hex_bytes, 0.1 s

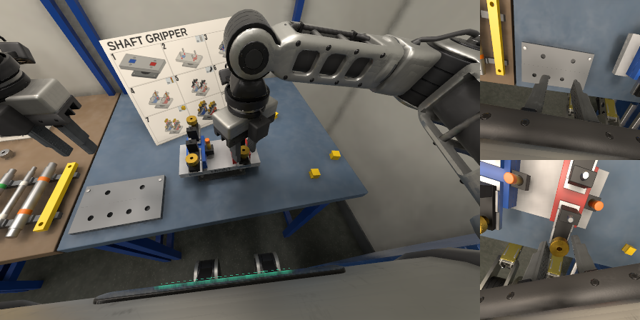R 9 292 234, -1 100 0, 77 1 64, 35. L -313 241 202, 0 100 0, 99 0 12, 36. Base. Head -6 54. Camera 428, 0 81 58, 100 0 0

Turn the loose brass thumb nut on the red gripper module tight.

7FD7FE8028077FE635AE4800800800800800800ACF800800800800800
